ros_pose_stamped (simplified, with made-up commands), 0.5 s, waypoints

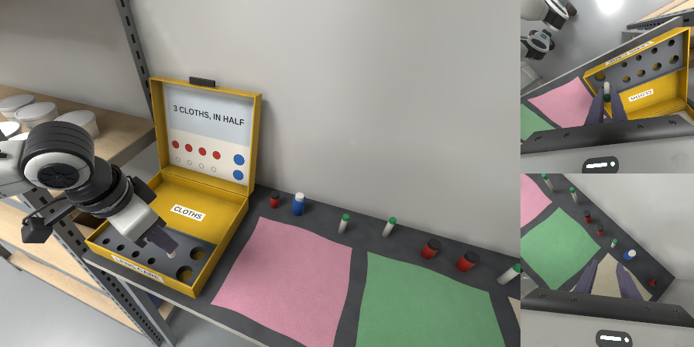R 345 -525 155, 40 12 -91, 28 -96 0, 44. L 423 200 129, 21 -16 -97, 60 80 0, 14. Base. Head 3 41. Camera 154 4 551, 75 4 -66, 5 -100 0
right_pose: {position: {x: 0.3446, y: -0.5249, z: 0.1553}, orientation: {x: -0.967, y: -0.137, z: -0.213, w: 0.031}}
right_gripper: {position: 0.0440}
left_pose: {position: {x: 0.4234, y: 0.1999, z: 0.1290}, orientation: {x: 0.311, y: 0.941, z: -0.042, w: 0.125}}
left_gripper: {position: 0.0143}
base: {forward: 0.0000, left: 0.0000, turn_left: 0.000}
head: {pan: 0.051, tilt: 0.720}

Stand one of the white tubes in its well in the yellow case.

right_pose: {position: {x: 0.3446, y: -0.5248, z: 0.1554}, orientation: {x: -0.967, y: -0.137, z: -0.212, w: 0.031}}
left_pose: {position: {x: 0.4639, y: 0.3413, z: 0.1118}, orientation: {x: 0.132, y: 0.983, z: -0.018, w: 0.128}}
left_gripper: {position: 0.0109}
head: {pan: 0.050, tilt: 0.720}
